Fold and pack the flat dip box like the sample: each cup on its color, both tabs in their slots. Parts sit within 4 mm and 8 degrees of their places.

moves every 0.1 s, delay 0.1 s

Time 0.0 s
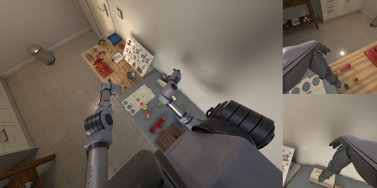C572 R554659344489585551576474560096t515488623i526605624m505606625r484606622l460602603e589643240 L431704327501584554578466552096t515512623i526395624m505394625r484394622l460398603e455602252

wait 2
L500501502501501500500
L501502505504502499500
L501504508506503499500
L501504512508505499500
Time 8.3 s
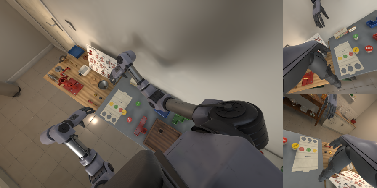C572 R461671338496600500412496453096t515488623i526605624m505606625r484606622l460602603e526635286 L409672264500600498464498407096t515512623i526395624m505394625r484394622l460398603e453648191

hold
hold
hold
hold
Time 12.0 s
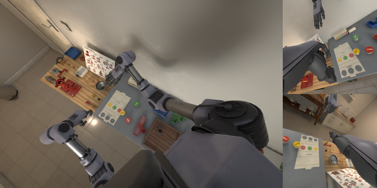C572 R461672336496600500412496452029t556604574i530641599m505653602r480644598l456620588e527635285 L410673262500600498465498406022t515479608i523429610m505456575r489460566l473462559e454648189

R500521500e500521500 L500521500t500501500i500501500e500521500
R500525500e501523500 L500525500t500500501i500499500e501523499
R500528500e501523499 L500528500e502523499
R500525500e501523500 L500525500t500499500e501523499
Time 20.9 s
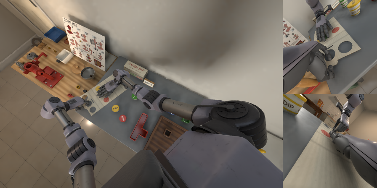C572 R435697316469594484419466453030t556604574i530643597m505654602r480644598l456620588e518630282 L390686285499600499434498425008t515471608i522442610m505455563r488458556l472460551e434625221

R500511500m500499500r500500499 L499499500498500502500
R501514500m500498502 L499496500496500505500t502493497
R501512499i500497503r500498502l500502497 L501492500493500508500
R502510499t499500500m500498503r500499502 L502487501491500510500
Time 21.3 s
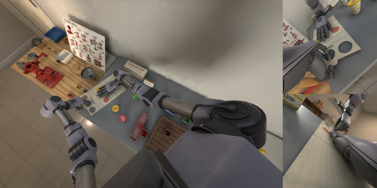C572 R428700316467593483421463452033t556604574i531646593m505657598r480647594l456622586e511629286 L384686285494600495435492424008t515471608i522442610m505455563r488458556l472460551e430626221

Rm500497504l500501498 L504484502489500513500
R503509499i500497504m500496505r500497503l500501498 L505481503487500515500
Rt499500501m500495506r500497504l500501498 L506481505487500515500
Rt500500501i499496505m500494507r500496505l500501497 L507482505487500515500
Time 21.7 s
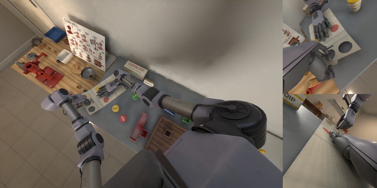C572 R428701316466592483421462452033t555604574i531646593m505657598r480647595l456622586e511629287 L385679285476595479439468427008t515471608i522442610m505455563r488458556l472460551e438627226

Ri499495506m500493508l500501497 L509482506488500515500
Rt499500501i499495507r501495505l500501497 L510481508488500514500
Rt500500501i499495507m500493508l500501496 L511482508492500509500
Ri499494507m500492509r501495505l499502495 L511483508496500504500
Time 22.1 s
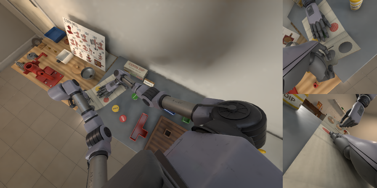C572 R428700316466592482421461452032t555604575i531646594m505656599r480646596l456622586e511629287 L388671288458583464447445435007t515471608i522441610m505455563r488458556l472460551e447625235

Ri499492508l500501497 L509487506
Rt501500500m500492509l500499502 L507491505t501493498i500504498
Ri499494507m500491509r501495506l501497505 L504497502t499500502i501493503m500501508r500502507l501502506
Ri499493508m500491510l500498503
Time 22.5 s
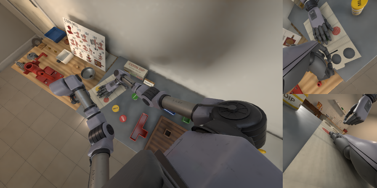C572 R428700316465592482421461452032t556604575i531645595m505655600r480645596l456623584e511628288 L391666290457582463448444436000t517464606i521448606m505455563r488458556l472460551e450623238

Rt499500500 Lt499502502
Ri499492509m500490510l500501499 Lm500500505r500501505l500500504
Rm500490511r501495506
Ri499491509 Ll500500502
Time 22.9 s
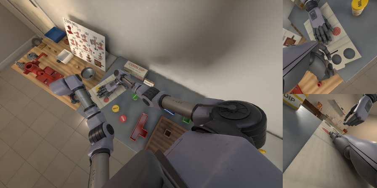C572 R428700316465592482421461452031t556604575i530645595m505655600r480645597l456622585e511628288 L391666291457582463448444436002t516466608i522441609m505456573r489460565l473462558e450623238

Rt499501500i499492509m500490511r501495506
Ri499491509
Rm500490510
Rr501496504
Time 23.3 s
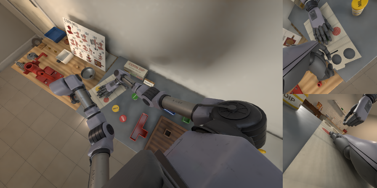C572 R428700316465592482422460452030t555604574i530644596m505654601r480645597l456622585e511629288 L391666291457582463448444435002t516466608i522441609m505456574r489460566l473462559e450623238

Rt501500500i499491509
Rm500490510
Ri499491510m500489511r501495505 L498503496502500497500t500504500i500496500
Rt499500500 L492507491507500492500t500507500i501493501
Rt500499500i499490510 L489508486510499488500t500510501i501490500
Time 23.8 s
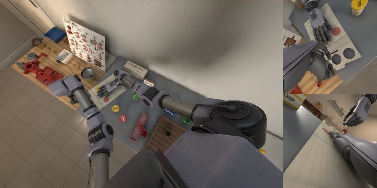C572 R428700316465592482422460452030t556604574i530644596m505654601r480645597l456622585e511629287 L390667290459584464447446434006t516468608i522439609m505456574r489460566l473462559e450623238

Rt499500500i499491509 L490505483512496487500t500510500i501490500
Rt501500500i499491509 L494501481512493489500t500510499i501489500
Ri499490510m500489511 L495498477512490490500t500511502i501490503
L496496474511489490500
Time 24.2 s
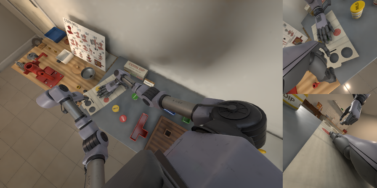C572 R428700316464592482422460452030t556604574i530644596m505654601r480644598l456622585e511629287 L387669284475594477445467423025t515481608i523425610m505456574r489460566l473462559e443628228

Rt499500500 L497496474510488491500
Rt499500500 L497496474511488491500t500501501
L498496474511488491500
L497496473511488490500
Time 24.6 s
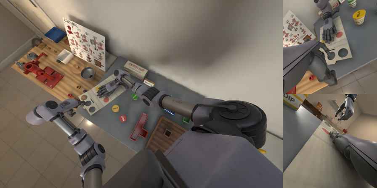C572 R428700316465592482422460452030t555604574i530644596m505654601r480644598l456622585e511629288 L386667274490599490456486411033t515487611i524421612m505456574r489460566l473462559e438636213

L498497473511488490500
L497497473511488490500
Rr501496505 L497497473511488491500
Rm500488511 L497497474511488491500
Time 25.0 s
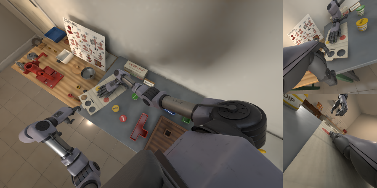C572 R428700316464592482422460452030t555604574i530644596m505654602r480644598l456622585e511628288 L386665264504600504471505404033t515487611i524421612m505456574r489460566l473462559e433641191

Ri499489510 L498497473511488490500
Rr500496504 L499497479508490492500
Rm500488512r500497504 L500499488
Ri499489511m500488512 L501500498502499499500
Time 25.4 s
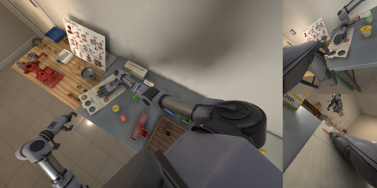C572 R427700316464592482422460452029t555604574i530643597m505653602r480644599l456622585e511628288 L385663255513598518487520403033t515487611i524421612m505456574r489460566l473462559e429639168

Rr500497503
Rm500488512r501493507
Ri499490510r500497503
Rm500489511r500498501 Lt504498501i500497501m500500501
Rm500490510r500499500 Lt527483503i502482504m500501515r500500507l500501502
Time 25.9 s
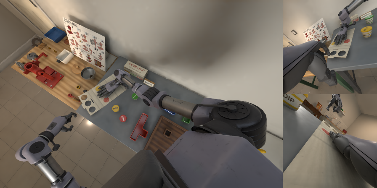C572 R427700316464591482422460452029t555604574i530642598m505652603r480643600l456622585e512629287 L385664255513597519487521403033t515487611i524421612m505456574r489460566l473462559e428638166

Rr500499500 Lt547460495i504460501m500471546r500492533l501502514
Rr500499500 Lt546440479i505451490m500419543r497451553l496478540
Rm500490510r500499500 Lt519433465i504461484m500399512r492407530l487434536
Ri499491509r500499499 Lt492447468m500427485r492410498l484421511
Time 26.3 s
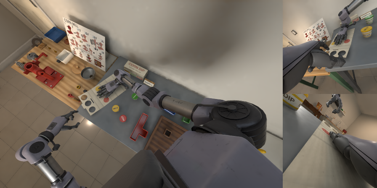C572 R427700316464592482422460452029t555604574i530643597m505653603r480643599l456622585e512629287 L385664255513597519487521403032t565450607i528380614m505425623r489449604l473462580e428638166

Li501491492m500470483
Rm500490510r500498499 Li501495495m500490491
Rm500490510r500497501 Lt494496498m500493493r499493492l498492493
Rm500490510r500498501 Lt502501498i500503504m500507507r501505504l500502502
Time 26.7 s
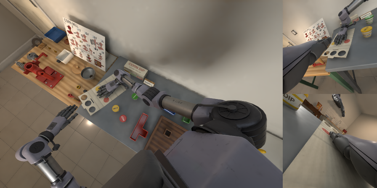C572 R428700316464592482422460452030t555604574i530643597m505654602r480644597l456622585e511629288 L385664255513597519487521403028t558398575i530358599m505351607r480360603l457384591e428638166

Rr500499501 Lt502501499m500507507r501507506l500502502
Rr501500500 Lt504502499i499506507m500507507r501506506
Rm500489510r500499502 Lt509505499i499507506m500506505r500503503l500501501
Lt510505499i499507506
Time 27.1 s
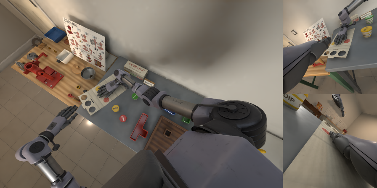C572 R428700316465592482422460452030t555604574i530644596m505654601r480644596l456622585e511628288 L385664255513597519487521403024t559398574i530361603m505356612r481365607l457384592e428638166

Ri499489511m500488511 Lt511506499i499507506
Rr500498503 Lt512507499i499507505m500502501
Rm500488512 Lt511507498i499507505m500502501l500499500
Rm500487512r500498504 Lt510507498i499508505m500502501
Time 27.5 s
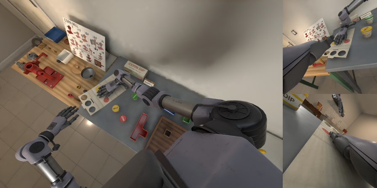C572 R428700316465592482422460452030t555604574i530644596m505654601r480644597l456622585e511628288 L385664255513597519487521403023t572405573i528373613m505361616r481366608l457385593e428638166

Rr500498503 Lt510507498i499508505m500503501
Rm500487513 Lt511508498i499508504l500499499
Rm500487513r500499502 Lt510508497i499508504m500503501
Ri498489511 Lt508507498i499508504m500504502l500498498
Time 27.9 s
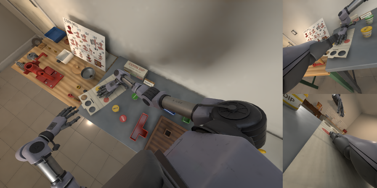C572 R428700316465592482422460452030t555604574i530644597m505653601r480644598l456622585e511628288 L385664255513597519487521403025t586414570i527383619m505365617r481366608l457384592e428638166

Rm500488512 L502506501498500496500t514516494i498517505m500507503l500500499
Rr501496504 L504516502495500489500t514517494i498517505m500506502
Rr501495505 L505523503493499484500t514517493i498517504l500499499
Ri498488511r501497503 L505525504492499482500t513520492i498517502
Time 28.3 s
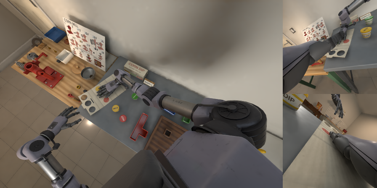C572 R428700316464592482422460452030t555604574i530643597m505654602r480645598l456622585e511628288 L386666255519597516488519402028t601429565i525401626m505372620r481366608l457385594e428639169

Rr500499500 L505525503493500484500t512521491i498517501
Rm500488512 L505522502495500488500t509520491i498517500
L504520500496500493500t508520491i499515499l500499499
L502517500498500497500t506520491i499511498
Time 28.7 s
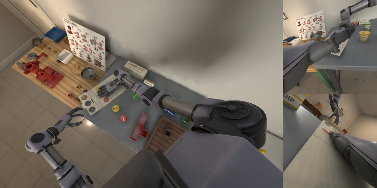C572 R427700316464592482422460452030t555604574i530643597m505653602r480644597l456622585e511629287 L388676256540591508492512401041t616454554i523423628m505373620r481366608l457384592e427638178

Rr500500501 L501515500i499507498
Ri498488512 L501515499
Rm500487512r500498503 L501512499
Rr500498502 Lt500501499
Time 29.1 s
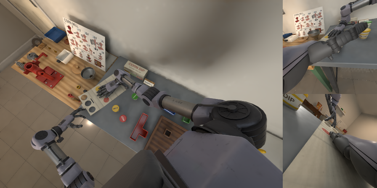C572 R428700316465592482422460452030t555604574i530643597m505654602r480645597l456622585e511628288 L388682256543590506492510401054t622473546i522434626m505373620r481366608l457384593e428639181

Li500501500
L501500500
hold
hold
Ri498489511 L503501499499500497500
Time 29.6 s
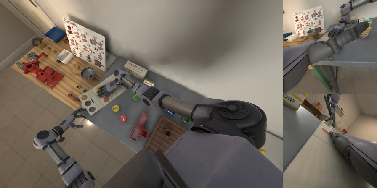C572 R427700316464592482422460452030t555604574i530643597m505653602r480644598l456622585e511628288 L388684256543590506493510401054t622474545i522435626m505373620r481366608l457384593e428639181

Rm500488512 L505503499498500495500
L506503500498501496500
L507502502
L508499504501499501500
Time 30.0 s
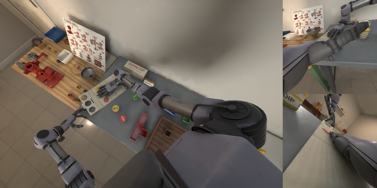C572 R428700316464592482422460452030t555604574i530643597m505654602r480645597l456622585e511628288 L390684256547588504493509401054t622474545i522435626m505373620r481366608l457384593e428639183

L509497505503498504500
L510494505506497507500
L511493507509495510500m500499500
L511493507510493512500m500497499
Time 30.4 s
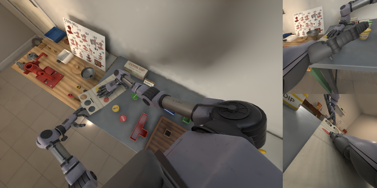C572 R428700316464592482422460452030t555604574i530643597m505653602r480645597l456622585e511628288 L392683258542590509494512401054t622474545i522435626m505375621r481366608l457384593e431641180

L511493508511493512500m500495498
L512493510511492512500m500494497
Ri498488511 L513493511511492511500m500494496
Rr500499501 L513491512511491510500
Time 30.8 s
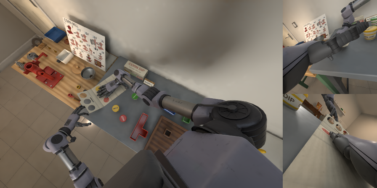C572 R428700316464592482422460452030t555604574i530643597m505654602r480645597l456622585e511628288 L396680262524593526502527404055t622474545i522435626m505373621r481366608l457384593e441646171

L514489514511491509500m500497498
L516486515508494507500m500500499
L518484515505497504500m500504501
L520482517503501501500m500506503
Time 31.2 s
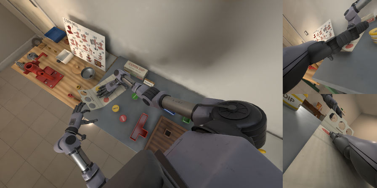C572 R428700316465592482422460452030t555604574i530643597m505654602r480645597l456622585e511628288 L400675268508591541508540409056t622474545i522435626m505370619r481366608l457384593e453650170

Rr500499502 L522485519502504499500m500506504
L522489522503507498500m500503503
L522494522503509498500m500499501
L523500522503510498500m500494498
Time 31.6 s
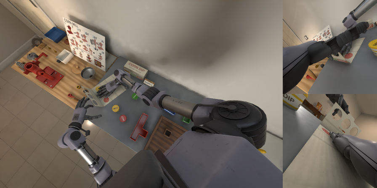C572 R428700316464592482422460452030t555604574i530643597m505653602r480645598l456622585e511628288 L408669277510589545505544410052t622474545i522435626m505378623r481366608l457384593e459651178

Rr501498502 L522504523504510497500m500489495
L522510523504510497500m500487492
L520513520503509497500m500491493
Rm500487511r500500501 L514510512m500496495
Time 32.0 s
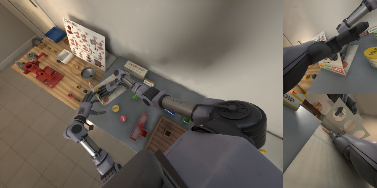C572 R427700316464592482422460452030t555604574i530643597m505653602r480645598l456622585e511629288 L417670286519586547494549413057t622474545i522435626m505368619r481366608l457384593e462651187

Lm500503500
hold
Ri498489511m500486512r500498502
Rm500486513 L502502500m500503502
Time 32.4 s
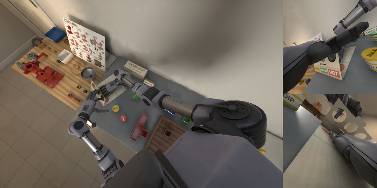C572 R427700316464592482422460452029t555604574i530643597m505653602r480645598l456622585e511628288 L421672290523585547491550414058t622474545i522435626m505365614r481366608l457384593e463651190

L506505503
Rr501500500 L510508506
L511510507
Rm500486513 L510511506
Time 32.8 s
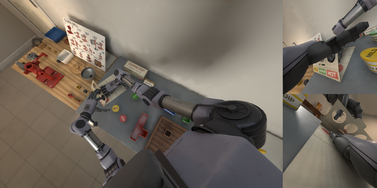C572 R428700316464592482422460452029t555604574i530643597m505653602r480645597l456622585e511628288 L423674291523585548491550414058t622474545i522435626m505365615r481366608l457384593e465651192

L509512505
L508513505
Rm500486513 L506513504
Rr500499501 L504513503500501500500
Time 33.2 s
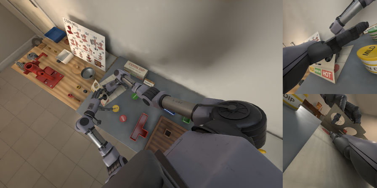C572 R428700316464592482422460452029t555604574i530643597m505652602r480645597l456622585e511628288 L426678294523585548491550414058t622474545i522435626m505365615r481366608l457384593e468651194

Rm500486514 L497511497499503500500
L490509491499504500500
Rm500487513 L487507490500506500500
Rm500488512 L489508492501509500500
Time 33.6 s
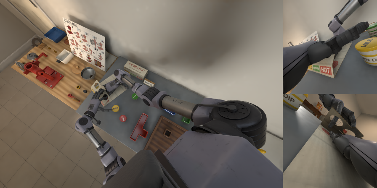C572 R428700316464592482422460452029t555604574i530643597m505653603r480645597l456622585e511629287 L424682292525585547487550415058t622474545i522435626m505365614r481366608l457384593e465651194

L491506494502511500500
Rm500488512 L492505493502511499500i500504498
Rm500489512 L494506494501507499500i499509497
Rm500488512 L497508496i499511497
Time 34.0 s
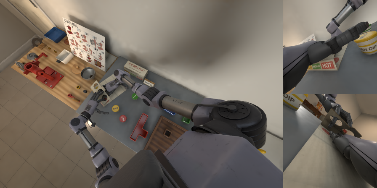C572 R428700316465592482422460452030t555604574i530643597m505654602r480645597l456622585e511629287 L420683291532583546476554419061t622474545i522431626m505365615r481366608l457384593e454649193

Rm500486513 L501506497499501500500
Rm500484515r501499501 L501504497
Rm500487512 Lm500502501
Rm500488511
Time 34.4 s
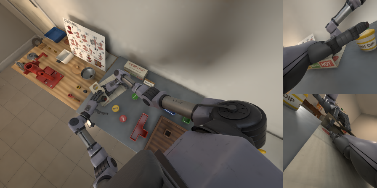C572 R428700316464592482422460452030t555604574i530643597m505653602r480645598l456622585e511629287 L420685290532583545475553419057t622474545i522437624m505367616r481366608l457384593e452648194

hold
hold
Li500503499m501501501
L502501498499500500500m501501501
L502501499497500501500m501501501
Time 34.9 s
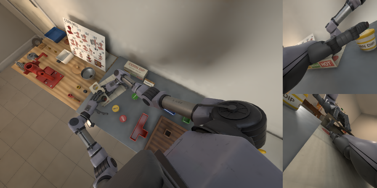C572 R428700316465592482422460452030t555604574i530643597m505653602r480645597l456622585e511629287 L420685290532583545475553419056t622474545i522438624m505367616r481366608l457384593e452648194

L503503500496500501500m501501501
L503506500m501502501
L503509499m501501500
L502510499m501501500
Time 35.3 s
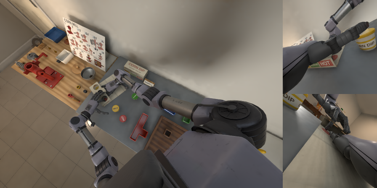C572 R428700316465592482422460452030t555604574i530643597m505653602r480645597l456622585e511628288 L420686291531585542474550417056t622474545i522438623m505368616r481366608l457384593e453648195

R505508499i498488511 L502511499m501500500
R504502500 Li500504499
R504498501
R506497503 L502510499m500501500
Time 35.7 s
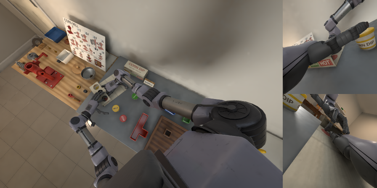C572 R432697317465592482421461453027t555604574i530640600m505651605r480644598l456622585e517628287 L425685292532584543473551418057t622474545i522437623m505367615r481366608l457384593e457647196

R509497506502500495500i499492507m500492508r500501499
R514497510502500495500i499495505
R519497514503500494500
R524495518505500491500m500497502
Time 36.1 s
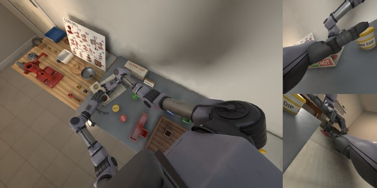C572 R431696319469594484420465452023t555604574i529637604m505648608r480645597l456622585e513631285 L420686291532584543474552418058t622474545i522437623m505365614r481366608l457384593e453648195

R526492520506501488500i500499501m500498501
R528488521508501486500m500499501
R528486521508500485500i500501499m500497502 L502510499
R527483521509500485500i500502498m500498502
